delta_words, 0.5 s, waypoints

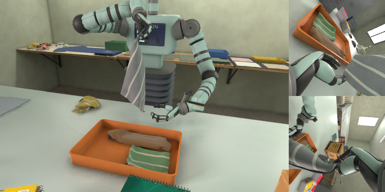R -20 63 806, -40 66 -63, 85 0 -53, 0, tips 9 41 101, 18 37 103, 7 47 105. L 60 379 782, -95 -8 30, 29 -54 79, 30, tips 13 -18 105, 18 -61 106, 3 -61 106. Base. Camera 470, 1 37 93, 100 -3 0

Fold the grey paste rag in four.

R right 0 cw 1t508526483i498483489m497486493 L left 3 down 2 away 1 tipaway 20 cw 3 open 1t500500500i500500499m500501499 B500500500
